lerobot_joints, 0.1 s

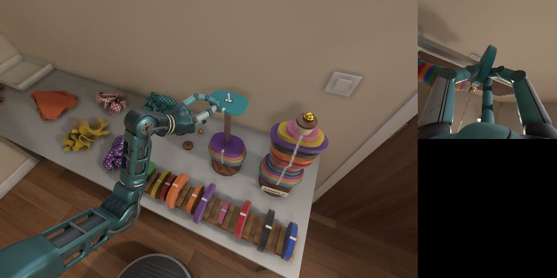R joints 9 37 103 -20 -94 21, 686 -205 1223, 79 -62 -1, -3 -6 100, 9, tips 0 -22 152, 7 4 148, -7 4 152. Torso joints 732. Base. Camera 246 -358 1692, 53 22 -82, 30 -95 -6
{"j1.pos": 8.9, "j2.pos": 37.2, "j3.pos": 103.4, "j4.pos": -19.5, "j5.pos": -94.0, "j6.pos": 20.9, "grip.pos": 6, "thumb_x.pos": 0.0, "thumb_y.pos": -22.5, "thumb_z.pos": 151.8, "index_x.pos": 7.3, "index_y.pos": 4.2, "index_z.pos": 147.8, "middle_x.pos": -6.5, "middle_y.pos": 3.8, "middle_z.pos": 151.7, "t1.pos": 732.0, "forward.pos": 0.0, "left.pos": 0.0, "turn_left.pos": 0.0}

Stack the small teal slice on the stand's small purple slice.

{"j1.pos": 9.0, "j2.pos": 37.2, "j3.pos": 103.4, "j4.pos": -19.5, "j5.pos": -93.9, "j6.pos": 20.9, "grip.pos": 0, "thumb_x.pos": 0.0, "thumb_y.pos": -18.5, "thumb_z.pos": 149.8, "index_x.pos": 5.8, "index_y.pos": 3.7, "index_z.pos": 147.3, "middle_x.pos": -2.0, "middle_y.pos": -0.2, "middle_z.pos": 148.7, "t1.pos": 732.0, "forward.pos": 0.1, "left.pos": 0.0, "turn_left.pos": 0.0}
